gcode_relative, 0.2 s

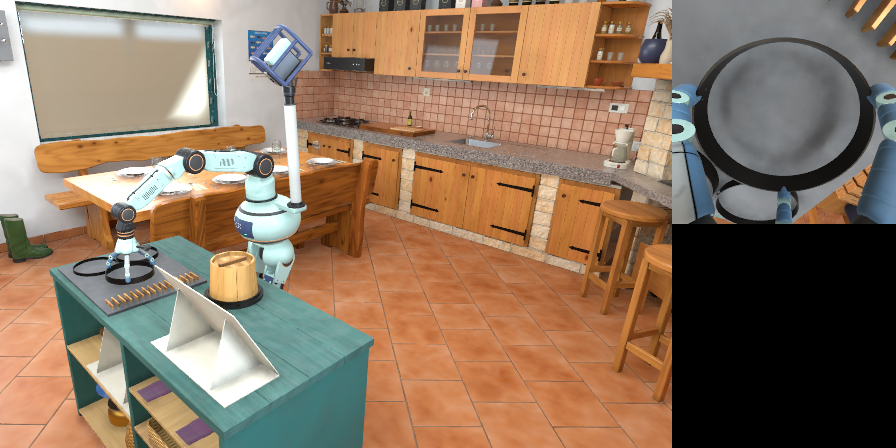R 668 38 45, 1 1 -100, 100 4 1, 142, tips 0 -97 137, 84 48 136, -84 48 136. Base. Camera 1343 1824 897, -68 -65 -34, -70 72 3

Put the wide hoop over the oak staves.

G91 G1 X-16.6 Y26.5 Z31.3 A1.4 B-2.6 C-0.1 S142.1
